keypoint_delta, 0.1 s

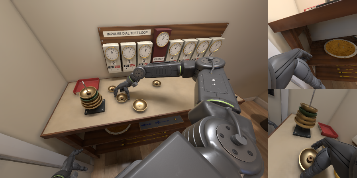R -77 434 373, -9 95 -30, -96 0 27, 79, tips 12 -7 104, 20 84 106, 5 86 105, -9 35 48, -18 35 43. L -273 606 77, 35 90 24, 60 -1 -80, 81, tips 13 10 103, 18 -89 104, 3 -89 105, -11 -90 102, -24 -88 86. Base. Head -33 44. Camera 1312, 0 70 71, 100 0 0

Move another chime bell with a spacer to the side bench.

R493445497503500498495500502t501494499i500506498m500503500r500499505l501499503 L500500500 B500500500
